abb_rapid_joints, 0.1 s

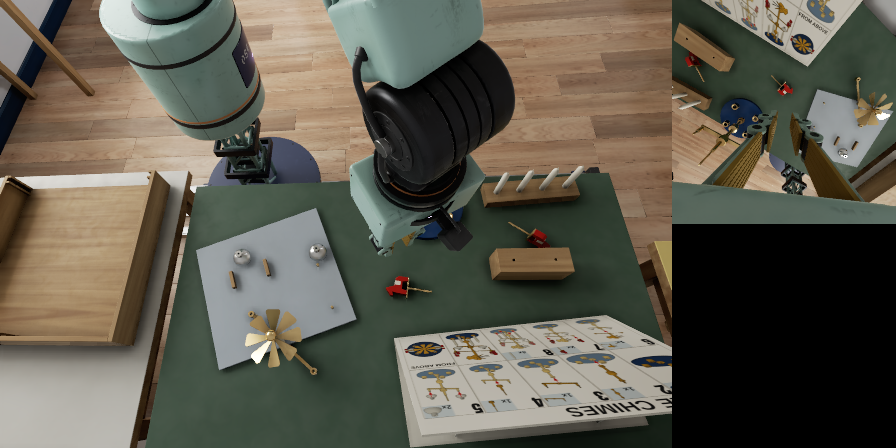R joints 51 41 103 2 41 9, 501 -569 1030, -4 9 -100, -88 -47 -1, 26. Torso joints 239. Camera 466 -801 1602, -10 41 -91, 99 3 -10
MoveAbsJ [51.1,41.3,103.5,2.5,40.7,8.7], vmax, fine, tool0;
g_MoveTo 26.4;
Set_torso [239.0];

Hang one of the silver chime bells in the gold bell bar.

MoveAbsJ [53.8,41.7,104.6,1.3,40.6,6.3], vmax, fine, tool0;
